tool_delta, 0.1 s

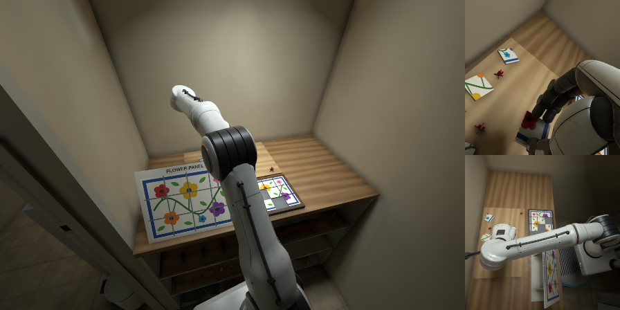R -70 508 712, 0 100 -4, 96 1 28, 33, tips 21 40 176, 33 92 177, 9 96 178, -14 60 80, -31 59 73. Base. Camera 1517, 0 62 78, 100 0 0

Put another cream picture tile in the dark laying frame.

R465525503501496531485t501508498i499498500m500496498r500500500l501500500
